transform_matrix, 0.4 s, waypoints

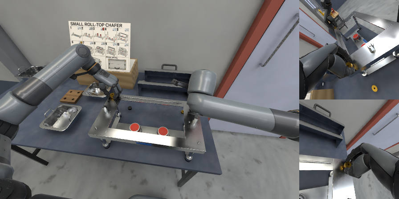R 531 -157 193, 2 -1 -100, 85 -53 2, 18, tips 15 30 123, 25 65 124, 6 64 124, -14 43 56. L 543 253 188, 0 3 -100, 3 100 3, 17, tips 18 -30 123, 25 -62 124, 6 -65 124, -13 -42 57. Base. Camera 128 9 604, 70 8 -71, 12 -99 0
right matrix: 0.527 0.850 0.020 0.531 0.850 -0.527 -0.006 -0.157 0.006 0.020 -1.000 0.193; gripper: 0.018; thumb: 0.015 0.030 0.123; index: 0.025 0.065 0.124; middle: 0.006 0.064 0.124; ring: -0.014 0.043 0.056
left matrix: -1.000 0.029 -0.001 0.543 0.029 0.999 0.031 0.253 0.002 0.031 -1.000 0.188; gripper: 0.017; thumb: 0.018 -0.030 0.123; index: 0.025 -0.062 0.124; middle: 0.006 -0.065 0.124; ring: -0.013 -0.042 0.057
base: 0.000 0.000 0.000

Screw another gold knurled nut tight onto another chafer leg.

right matrix: 0.192 0.981 0.014 0.533 0.981 -0.192 0.000 -0.157 0.003 0.014 -1.000 0.192; gripper: 0.017; index: 0.025 0.065 0.125; middle: 0.006 0.065 0.124; ring: -0.013 0.043 0.056
left matrix: -0.947 -0.322 -0.007 0.545 -0.322 0.946 0.032 0.252 -0.004 0.033 -0.999 0.186; gripper: 0.015; thumb: 0.019 -0.030 0.123; index: 0.025 -0.063 0.124; middle: 0.006 -0.065 0.125; ring: -0.013 -0.041 0.058
